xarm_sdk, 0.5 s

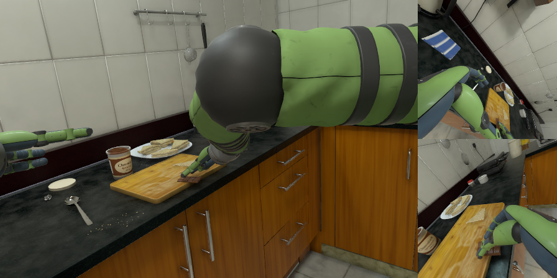R 781 -280 40, 78 23 -59, 18 -97 -13, 13, tips 17 20 147, 15 61 144, 6 34 79. L 714 84 234, 21 -96 -19, -90 -26 35, 118, tips 15 27 141, 23 -110 144, 6 -110 144. Camera 182 297 354, 64 -72 -26, -76 -64 -10
right.set_servo_cartesian([780.7, -280.0, 39.9, -167.0, -53.1, 0.3])
right.set_gripper_position(96)
right.move_thumb(16.5, 19.5, 146.7)
right.move_index(15.4, 61.3, 143.9)
right.move_middle(6.0, 34.3, 79.2)
left.set_servo_cartesian([713.9, 83.7, 233.9, 117.8, -66.6, -13.8])
left.set_gripper_position(850)
left.move_thumb(15.1, 27.5, 140.9)
left.move_index(23.2, -110.2, 143.8)
left.move_middle(6.1, -110.3, 143.7)

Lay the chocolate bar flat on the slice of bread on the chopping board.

right.set_servo_cartesian([775.0, -280.9, 62.4, -148.2, -41.8, -29.9])
right.set_gripper_position(84)
right.move_thumb(15.1, 20.8, 146.7)
right.move_index(15.4, 60.2, 143.9)
right.move_middle(7.0, 33.3, 81.2)
left.set_servo_cartesian([713.9, 83.6, 233.9, 118.0, -66.7, -13.9])
